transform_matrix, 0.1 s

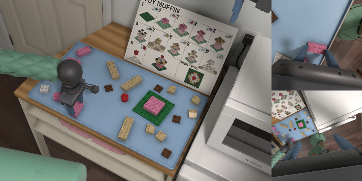R 519 -429 581, 0 0 -100, -48 -88 0, 110. L 562 84 37, 0 0 -100, -97 22 -1, 57. Camera -105 -216 1079, 60 6 -79, 17 -98 5
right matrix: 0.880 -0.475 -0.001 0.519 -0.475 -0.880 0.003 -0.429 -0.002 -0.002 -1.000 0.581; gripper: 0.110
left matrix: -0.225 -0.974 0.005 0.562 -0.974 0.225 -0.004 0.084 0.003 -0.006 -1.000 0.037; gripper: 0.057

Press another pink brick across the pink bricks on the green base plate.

left matrix: -0.225 -0.974 0.005 0.562 -0.974 0.225 -0.004 0.084 0.003 -0.006 -1.000 0.036; gripper: 0.045
